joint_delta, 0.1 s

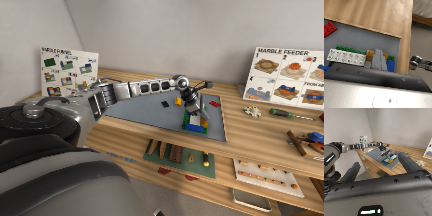R joints 26 41 18 116 -58 85 -32, 368 -213 1134, 18 98 -9, 98 -18 2, 110. L joints 56 51 -61 92 -89 56 -35, 530 175 852, 31 -58 -75, -89 -46 -1, 0. Torso joints 356. Base. Head 43 40. Camera 100 56 1239, 56 52 -64, 68 -74 0

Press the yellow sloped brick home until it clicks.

R505502497499500499503500 L501501498502497508506501 T499 B500500500 E499500
